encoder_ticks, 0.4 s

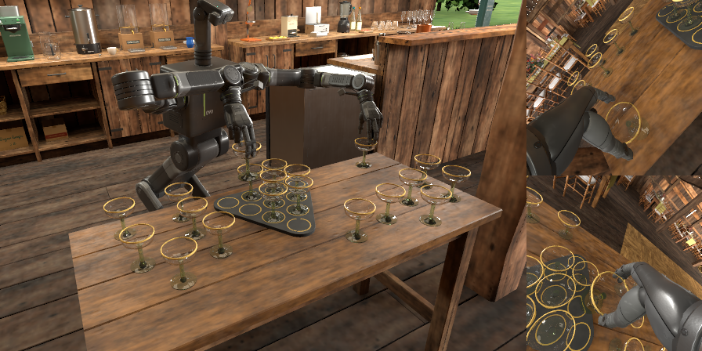R joints 121 47 -98 134 -105 100 -69, 408 -181 979, 0 0 -100, 89 -46 0, 79, tips 16 2 125, 23 97 125, 6 94 126, -10 43 56, -22 42 51. L joints 69 72 -59 84 100 -62 -33, 529 421 871, 0 0 -100, -78 62 0, 96, tips 16 12 123, 23 -101 126, 6 -106 125, -10 -40 66, -21 -39 60. Torso joints 218. Base. Camera 1185 -998 1423, -59 68 -43, 76 64 -2
3428,2578,932,3569,850,3183,1262,79,16,2,125,23,97,125,6,94,126,-10,43,56,-22,42,51,2835,2862,1382,3004,3186,1343,1676,96,16,12,123,23,-101,126,6,-106,125,-10,-40,66,-21,-39,60,218,0,0,2048

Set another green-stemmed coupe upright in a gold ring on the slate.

3375,2567,892,3582,784,3173,1294,65,17,45,119,22,72,127,6,74,124,-10,42,56,-22,41,51,2806,2854,1377,2994,3186,1374,1660,96,16,13,123,23,-106,124,6,-107,125,-10,-40,66,-21,-39,60,218,0,0,2048
